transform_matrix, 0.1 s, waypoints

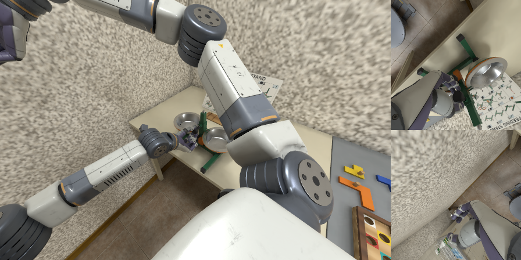R 639 44 1373, 0 100 0, 39 0 -92, 32, tips 15 23 124, 24 71 125, 6 70 125, -10 40 66, -21 39 59. L 397 -365 1009, 3 -100 0, 2 0 100, 27, tips 14 -25 125, 24 -67 126, 6 -67 126, -10 -40 66, -22 -39 60. Base. Head -47 44. Camera 106 -60 1425, 49 -53 -69, -74 -68 0
right matrix: 0.923 0.385 -0.002 0.639 0.002 0.000 1.000 0.044 0.385 -0.923 0.000 1.373; gripper: 0.032; thumb: 0.015 0.023 0.124; index: 0.024 0.071 0.125; middle: 0.006 0.070 0.125; ring: -0.010 0.040 0.066; little: -0.021 0.039 0.059
left matrix: 0.999 0.020 0.033 0.397 0.033 -0.001 -0.999 -0.365 -0.020 1.000 -0.002 1.009; gripper: 0.027; thumb: 0.014 -0.025 0.125; index: 0.024 -0.067 0.126; middle: 0.006 -0.067 0.126; ring: -0.010 -0.040 0.066; little: -0.022 -0.039 0.060
base: 0.000 0.000 0.000
head: -0.826 0.768

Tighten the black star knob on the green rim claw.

right matrix: 0.922 0.386 -0.006 0.639 0.005 0.003 1.000 0.044 0.386 -0.922 0.001 1.373; gripper: 0.033; thumb: 0.014 0.023 0.124; little: -0.021 0.039 0.058
left matrix: 0.999 0.007 0.033 0.397 0.033 0.000 -0.999 -0.366 -0.007 1.000 -0.001 1.008; gripper: 0.012; thumb: 0.016 -0.037 0.122; index: 0.023 -0.062 0.124; middle: 0.006 -0.064 0.124; ring: -0.010 -0.040 0.063; little: -0.021 -0.040 0.058
head: -0.819 0.769
